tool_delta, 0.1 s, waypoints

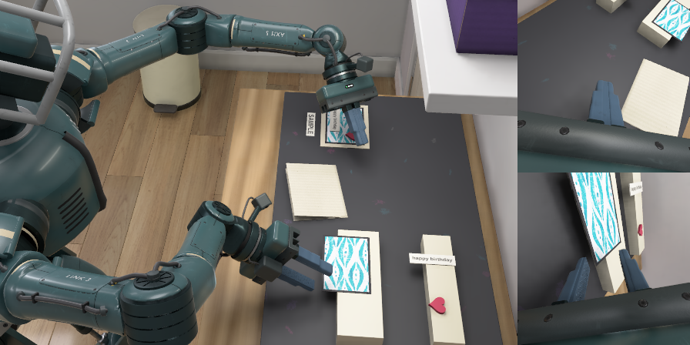R 90 976 765, 83 55 -8, 54 -84 -4, 42. L 199 956 1096, 29 65 -70, -92 0 -39, 0. Base. Camera 1898, -1 69 72, 100 1 0

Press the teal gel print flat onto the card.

R499499519500501501500 L500500500 B500500500
